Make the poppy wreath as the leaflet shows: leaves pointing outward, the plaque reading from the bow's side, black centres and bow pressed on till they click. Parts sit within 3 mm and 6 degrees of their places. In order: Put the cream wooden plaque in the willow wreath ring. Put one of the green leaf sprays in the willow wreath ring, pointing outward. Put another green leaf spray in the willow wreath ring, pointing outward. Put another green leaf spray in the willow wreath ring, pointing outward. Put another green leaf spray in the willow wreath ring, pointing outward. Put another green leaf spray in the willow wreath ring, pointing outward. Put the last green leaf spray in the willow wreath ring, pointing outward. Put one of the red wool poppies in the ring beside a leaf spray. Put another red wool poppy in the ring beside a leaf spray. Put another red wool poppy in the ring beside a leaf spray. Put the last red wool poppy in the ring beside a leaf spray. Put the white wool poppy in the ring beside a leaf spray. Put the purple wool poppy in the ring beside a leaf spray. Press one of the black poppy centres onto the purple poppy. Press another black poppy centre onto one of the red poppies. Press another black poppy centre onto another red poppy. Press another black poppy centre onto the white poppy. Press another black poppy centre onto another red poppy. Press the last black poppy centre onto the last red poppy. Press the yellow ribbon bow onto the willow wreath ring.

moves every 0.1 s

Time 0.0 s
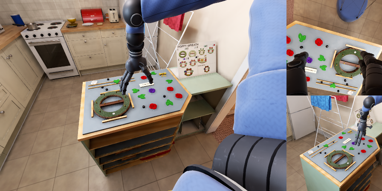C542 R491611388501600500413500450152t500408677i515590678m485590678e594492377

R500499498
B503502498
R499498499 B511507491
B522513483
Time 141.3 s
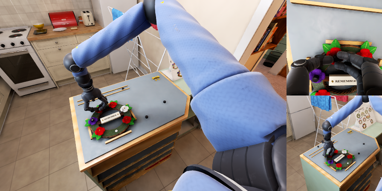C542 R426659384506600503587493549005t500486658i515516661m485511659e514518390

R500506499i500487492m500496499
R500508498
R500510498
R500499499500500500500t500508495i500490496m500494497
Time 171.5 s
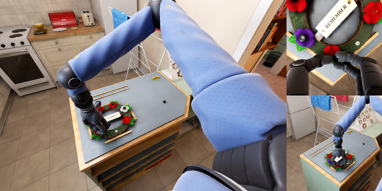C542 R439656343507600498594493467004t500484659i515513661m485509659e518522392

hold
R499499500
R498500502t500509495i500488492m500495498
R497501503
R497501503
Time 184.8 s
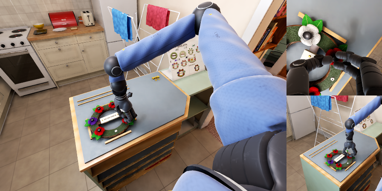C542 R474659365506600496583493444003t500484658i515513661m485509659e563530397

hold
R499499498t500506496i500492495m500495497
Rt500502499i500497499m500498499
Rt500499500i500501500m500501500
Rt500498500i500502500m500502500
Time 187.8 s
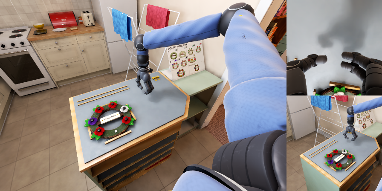C542 R502655431503600497564496424037t500469658i515529660m485529660e592530391

R526501558502507500500e498508502
R526501558502508500500e494507503
R526502558503508501500e490509505
R526503557503507501500e486508506
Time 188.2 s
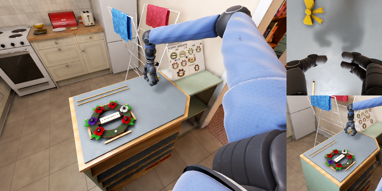C543 R512655454502600497556496417037t500469658i515529660m485529660e590533392

R526505557503507500500e480512508
R524506556502506500500e472515510
R521507548502505500500
R515507537503504500500
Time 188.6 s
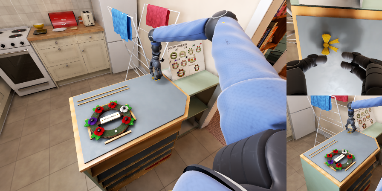C543 R524659482500600498547498412037t500469658i515529660m485529660e580537395

R509507523502503500500
R505505511
R501502503
hold
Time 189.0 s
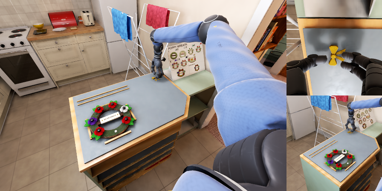C543 R527662489500600499545499410037t500469658i515529660m485529660e576541396

hold
hold
hold
R499505499501501500500t500504501i500495500m500495500
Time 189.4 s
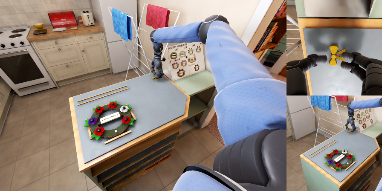C543 R527662489500600499545499410037t500469658i515529660m485529660e576541396

R499511499t500505501
R499512499500501500500t500505500i500495500m500495500
R499508499t500504500i500495500m500495500
R500504498i500495500m500495500
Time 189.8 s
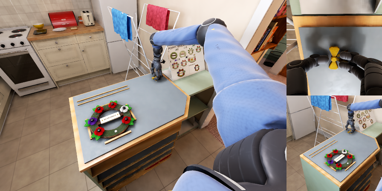C543 R526668489500600500543499410026t500475659i515523660m485524660e575544396

R500501498t500502500i500495500m500495500
Rt500503500i500495500m500495500
Rt500504499i500495500m500495500
Rt500504499i500495500m500495500
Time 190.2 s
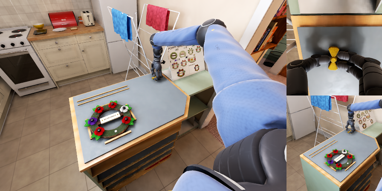C543 R526668489500600500543500410017t500478659i515517660m485518660e575544397

Rt500499499i500495500m500499500
Rt500501499i500499500
Rt500504498i500498499m500497499
R500498499t500508496i500496497m500495497
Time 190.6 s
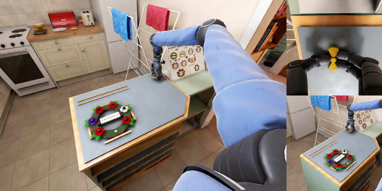C543 R526668489500600500543500410015t500478658i515515660m485517660e575544397

R500492498t500508496i500495497m500494497
R498485495t500509496i500494497m500493497
R492481483t500508497
R485482467
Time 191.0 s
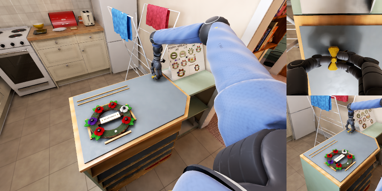C543 R525664486500600500543500410013t500480657i515516659m485517660e578541395

R480483453i500493497
R476486444499499499500e520489493
R473488441e513490495
R472490440498499500500
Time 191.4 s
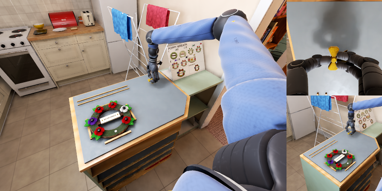C543 R515658464501600501544500410013t500480658i515516660m485517660e590535392

R472491440
R473492440
R473493440498499500500e502498499
R472493439e498496500
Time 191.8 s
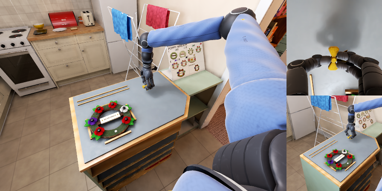C543 R504655438501600500545500411013t500480658i515516660m485517660e594533390

R472494439497499500500e493499502
R472495439e491500503
R473495440e487501504
R472495439498499500500e485500505
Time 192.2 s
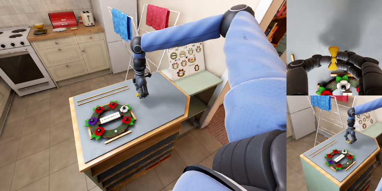C542 R493653411502600499546499411013t500480658i515516660m485517660e592531391

R472497439e479499506
R472498439e472486505
R472498439498499500500t500506498m500492497e468484505
R472498439e467492506
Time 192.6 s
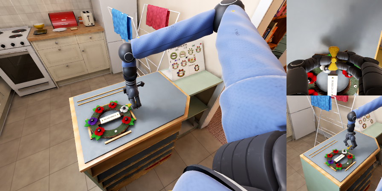C542 R483652388502600499547498412013t500480658i515516660m485517660e580526393

R473500439498499499500e463498507
R472501439e460503508
R472503440498499500500e458505507
R473505441e453505505
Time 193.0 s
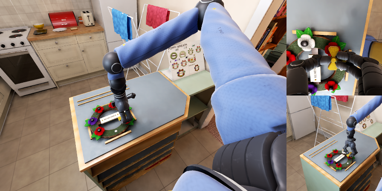C542 R470652359503600498548497412013t500480658i515515660m485516660e561525396

R477507449e458507504
R482509459498500500500e467509503
R489508474e480510502
R494506487
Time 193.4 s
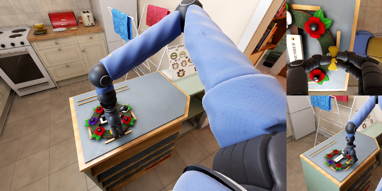C542 R463656342503600496548495412013t500480658i515515660m485516660e545528397

R497504494
hold
hold
hold
hold
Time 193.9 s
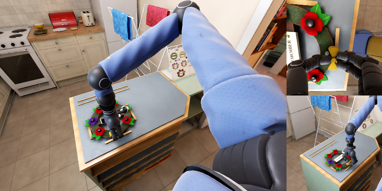C542 R462658340503600496548495412013t500480658i515515660m485516660e543529397

hold
R499499501
R499500503
R498500504
R498500504499500501500i500493496m500492495
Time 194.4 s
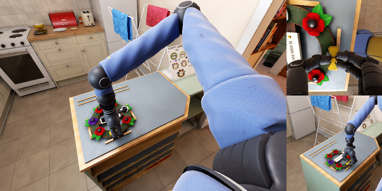C542 R462658342503600496548495412013t500480658i515515660m485516660e544529397

R498500504499501501500
R499500504
R498501504
R498501503
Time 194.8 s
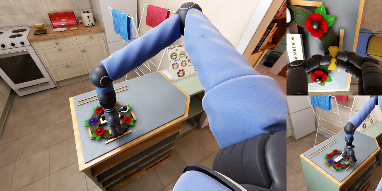C542 R461659344502600494547494412013t500480658i515515660m485516660e546530398

R498502502500501501500
R499503501
R500504500500500500500
R500504499
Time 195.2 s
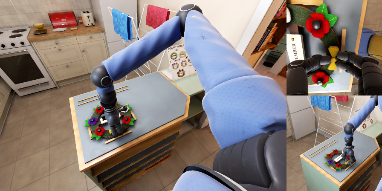C542 R461660345501600494547494412013t500480658i515515660m485516660e547532398

R500504499
R499505499
R499507499
R500506499
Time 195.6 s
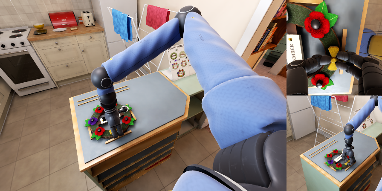C542 R461662345501600494547494412013t500480658i515516659m485516659e546533398

R500508499
R500510499t500508497i500493498m500494498
R499511499
R499499499
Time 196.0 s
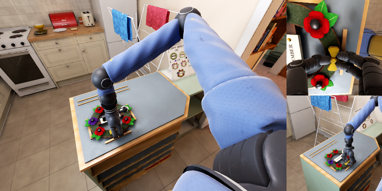C542 R461663346501600494547494412014t500479657i515516657m485516658e546534399

hold
hold
hold
hold
hold
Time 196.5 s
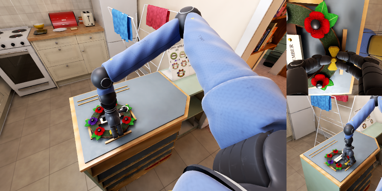C542 R461662346501600494547494412013t500480658i515516659m485516659e546534398

R499498498
R499496498
hold
hold
Rt500506497i500494497m500494497
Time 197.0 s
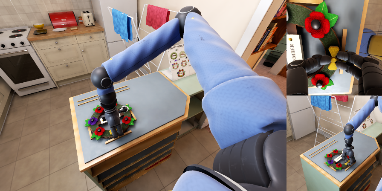C542 R461662345501600494547494412013t500480658i515516660m485516660e546534398

R500499499t500502499i500498499m500498499
Rt500499500i500501500m500501500
R500498499t500498500i500502500m500502500
Rt500497500i500504500m500504500
Rt500496500i500505500m500505500
Rt500488501i500513500m500512500
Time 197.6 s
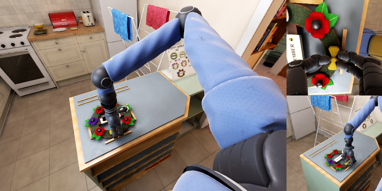C542 R461662345501600494547494412020t500476659i515519660m485520660e547534398

Rt500491500m500511500
Rt500494500i500508500
hold
hold
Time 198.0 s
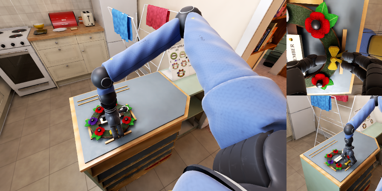C542 R461662345501600494547494412040t500468659i515530660m485530660e547534398

hold
hold
R499492498t500498500i500503500m500502500
R499483498t500494505i500511510m500511510
R500473499t500488515i500517518m500517518
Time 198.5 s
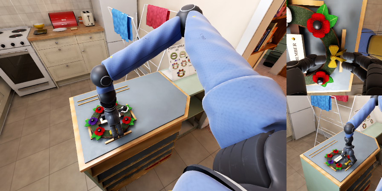C542 R461658345501600494547494412045t500466660i515533662m485533662e547531398

R501464500t500476517i500525516m500525516e511476495
R503452503t500476512i500519508m500519508e518467493
R507445506i500512502m500512502e525466491
R512445512e532467489
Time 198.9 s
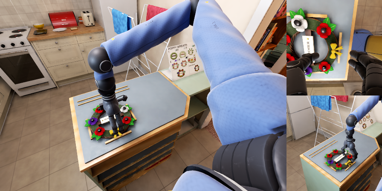C542 R463639347501600495547495412095t500440677i515558678m485558678e555518395

R517448519501500499500e538470488
R523453525e543476487
R527458529501500500500e547483486
R531466533502500500500e548489486
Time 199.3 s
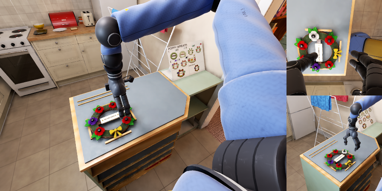C542 R472618358500600496547496412099t500438677i515560678m485560678e573506389

R534472537502500499500e547496487
R535479539502500499500e546500487
R536484539502500499500e543501486
R533491534502500499500e534492484
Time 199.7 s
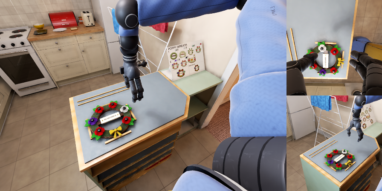C542 R487609375500600498547498412099t500438677i515560678m485560678e594505383

R526496527502500499500e524485484
R516498518502500499500e514486488
R509500510e507492493
Re504497497
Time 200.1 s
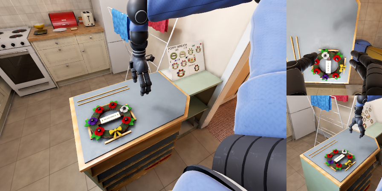C542 R495608385500600499547499412099t500438677i515560678m485560678e601499378

R501500500
hold
hold
hold
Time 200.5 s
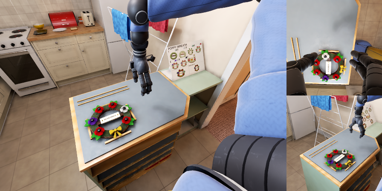C542 R496609385500600500547499412099t500438677i515560678m485560678e601499377

hold
hold
hold
hold
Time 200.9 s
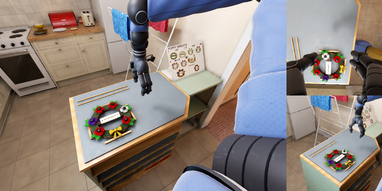C542 R496609385501600500547500412099t500438677i515560678m485560678e601499377

hold
hold
hold
hold
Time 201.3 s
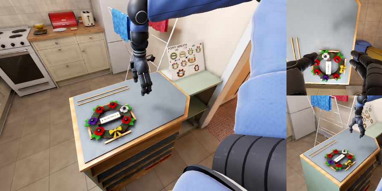C542 R496609385501600500547500412099t500438677i515560678m485560678e601499377

done
